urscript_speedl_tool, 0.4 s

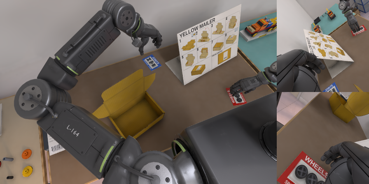R 522 755 378, 0 100 0, -99 0 -14, 59, tips 13 5 105, 18 75 105, 4 77 105, -10 76 102, -23 78 91. L 31 445 415, 1 100 -1, -84 0 -54, 56, tips 13 -5 104, 18 -73 105, 3 -74 105, -11 -74 102, -23 -76 91. Base. Camera 793, -2 89 46, 100 3 0

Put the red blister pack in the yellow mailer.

speedl(in_tool([0.000, 0.002, 0.038, 0.00, 0.00, 0.00]), a=5) # right
rq_move(62) # right
set_thumb([0.000, -0.007, 0.000]) # right
set_index([0.000, 0.003, -0.001]) # right
set_middle([0.000, 0.000, 0.000]) # right
set_ring([0.000, 0.000, 0.000]) # right
set_little([0.000, 0.000, 0.000]) # right
speedl(in_tool([0.000, 0.000, 0.000, 0.00, 0.00, 0.00]), a=5) # left
rq_move(79) # left
set_thumb([0.000, 0.000, 0.000]) # left
set_index([0.000, 0.000, 0.000]) # left
set_middle([0.000, 0.000, 0.000]) # left
set_ring([0.000, 0.000, 0.000]) # left
set_little([0.000, 0.000, 0.000]) # left
set_base([0.000, 0.000, 0.000])
